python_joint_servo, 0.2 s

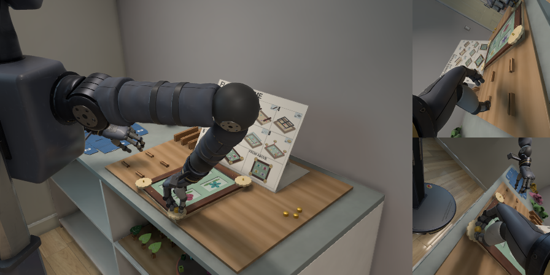R joints 17 97 -71 128 110 -20 -75, 241 -306 55, 0 0 -100, 27 96 0, 12, tips 15 31 125, 24 59 125, 7 57 125, -10 40 66, -21 39 60. L joints 66 40 -104 100 68 0 -32, 499 2 76, 45 -36 -82, 4 92 -38, 48, tips 15 -15 124, 23 -78 125, 6 -79 125, -10 -40 66, -21 -39 60. Torso joints 753. Base. Camera -574 -769 748, 82 36 -44, 38 -93 -5
right.servo_j([0.298, 1.694, -1.238, 2.237, 1.923, -0.340, -1.311])
right.gripper.move(0.012)
right.move_thumb(0.015, 0.031, 0.125)
right.move_index(0.024, 0.059, 0.125)
right.move_middle(0.007, 0.057, 0.125)
right.move_ring(-0.010, 0.040, 0.066)
right.move_little(-0.021, 0.039, 0.060)
left.servo_j([1.149, 0.695, -1.823, 1.746, 1.190, -0.004, -0.565])
left.gripper.move(0.048)
left.move_thumb(0.015, -0.015, 0.124)
left.move_index(0.023, -0.078, 0.125)
left.move_middle(0.006, -0.079, 0.125)
left.move_ring(-0.010, -0.040, 0.066)
left.move_little(-0.021, -0.039, 0.060)
torso.move(0.753)
base.move(0.000, 0.000, 0.000)

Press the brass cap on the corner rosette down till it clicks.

right.servo_j([0.298, 1.691, -1.241, 2.232, 1.932, -0.339, -1.322])
right.gripper.move(0.007)
right.move_thumb(0.015, 0.033, 0.124)
right.move_index(0.024, 0.056, 0.125)
right.move_middle(0.007, 0.054, 0.125)
left.servo_j([1.146, 0.695, -1.819, 1.746, 1.189, -0.007, -0.566])
left.gripper.move(0.049)
left.move_thumb(0.016, -0.014, 0.124)
left.move_index(0.024, -0.079, 0.125)
left.move_ring(-0.010, -0.040, 0.065)
